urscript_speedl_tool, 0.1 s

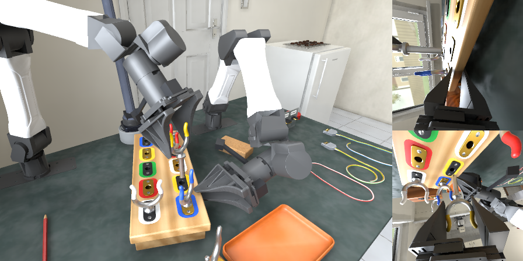R -38 270 420, 55 74 -38, 60 -3 80, 58. L 14 373 394, -84 34 -43, 33 94 9, 23. Camera 1191, 0 48 88, 100 -1 0

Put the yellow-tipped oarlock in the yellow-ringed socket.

speedl(in_tool([0.014, 0.001, 0.033, 0.03, 0.07, -0.02]), a=5) # right
rq_move(90) # right
speedl(in_tool([0.000, 0.000, 0.000, 0.00, 0.00, 0.00]), a=5) # left
rq_move(209) # left
